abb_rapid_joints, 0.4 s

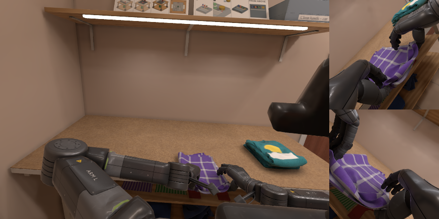R joints 75 40 -90 128 -6 -68 83, 507 -28 9, 54 21 -81, 75 30 58, 45, tips 15 17 124, 21 77 125, 4 77 125, -13 78 122, -27 80 110. L joints 105 56 -108 139 28 -59 80, 444 112 22, 25 -12 -96, -87 40 -28, 0, tips 17 -44 122, 21 -59 126, 4 -55 124, -12 -52 122, -28 -53 109. Torso joints 179. Base. Camera -81 227 510, 95 3 -31, 5 -100 6
T_ROB_R: MoveAbsJ [74.7,39.7,-89.7,127.8,-6.3,-67.6,83.2], vmax, fine, tool0;
T_ROB_R: g_MoveTo 45.4;
T_ROB_R: Set_thumb [14.6,16.9,124.3];
T_ROB_R: Set_index [21.1,77.2,125.3];
T_ROB_R: Set_middle [4.4,77.4,125.1];
T_ROB_R: Set_ring [-12.6,77.6,121.9];
T_ROB_R: Set_little [-27.2,79.7,109.5];
T_ROB_L: MoveAbsJ [105.0,55.6,-108.0,139.3,28.1,-58.7,80.1], vmax, fine, tool0;
T_ROB_L: g_MoveTo 0.0;
T_ROB_L: Set_thumb [16.8,-43.7,122.3];
T_ROB_L: Set_index [21.3,-58.9,125.6];
T_ROB_L: Set_middle [4.1,-55.0,124.4];
T_ROB_L: Set_ring [-12.5,-52.3,121.6];
T_ROB_L: Set_little [-27.7,-53.5,109.3];
Set_torso [179.5];
Set_base [0.0,0.0,0.0];

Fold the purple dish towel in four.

T_ROB_R: MoveAbsJ [73.9,37.2,-89.6,127.4,-7.6,-69.0,83.0], vmax, fine, tool0;
T_ROB_R: g_MoveTo 45.5;
T_ROB_R: Set_index [21.1,77.1,125.3];
T_ROB_R: Set_middle [4.4,76.8,125.1];
T_ROB_R: Set_ring [-12.6,77.5,122.0];
T_ROB_R: Set_little [-27.2,79.6,109.5];
T_ROB_L: Set_thumb [17.7,-57.1,116.7];
T_ROB_L: Set_index [20.5,-47.4,121.2];
T_ROB_L: Set_middle [3.8,-51.6,122.5];
T_ROB_L: Set_ring [-12.5,-52.2,121.6];
T_ROB_L: Set_little [-27.7,-53.4,109.3];
Set_base [0.1,0.0,0.0];
